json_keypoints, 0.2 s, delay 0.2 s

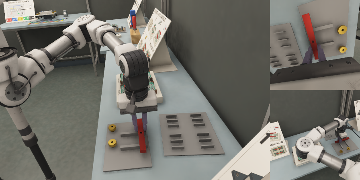R 638 -58 44, 1 0 -100, -100 1 -1, 17. Base. Camera 625 -538 474, 1 86 -52, 99 -6 -8
{"arm": {"points": [636.2, -57.3, 163.5, 656.3, -57.8, 43.8, 618.9, -57.6, 43.3]}, "base": [0.0, 0.0, 0.000]}

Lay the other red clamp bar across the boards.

{"arm": {"points": [638.5, -40.2, 222.5, 654.7, -40.8, 102.7, 625.3, -40.6, 102.4]}, "base": [-0.2, 0.1, 0.000]}
